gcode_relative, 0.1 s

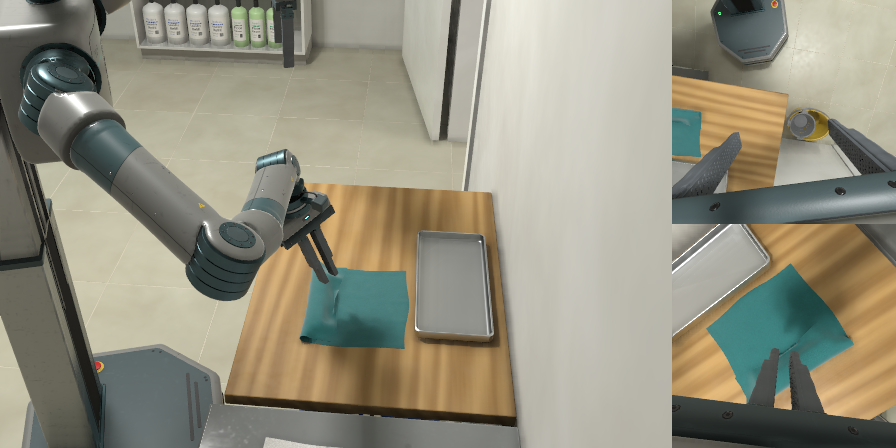R 528 -298 93, 33 -14 -93, -84 -49 -23, 16. L 524 178 380, 0 0 -100, 0 100 0, 128. Camera 299 -1479 1128, 16 78 -60, 98 -21 0

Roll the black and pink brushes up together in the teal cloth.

T1 G91 G1 X-2.4 Y1.9 Z-4.3 A-4.4 B-4.5 C4.0 S18.9
